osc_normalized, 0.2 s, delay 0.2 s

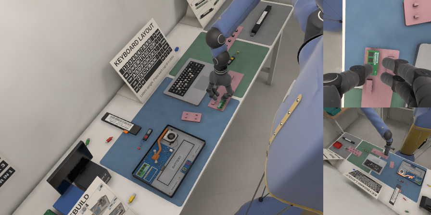R 439 -401 80, 1 1 -100, 99 -14 1, 14, tips 0 -19 177, 15 18 178, -15 17 178. Base. Camera 208 581 1239, 33 -55 -77, -92 -35 -14

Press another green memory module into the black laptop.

[0.004, 0.001, -0.032, 0.000, 0.000, 0.000, 0.82, 0.000, 0.000, 0.000, 0.000, 0.000, 0.000, 0.000, 0.000, 0.000, 0.000, 0.000, 0.000]
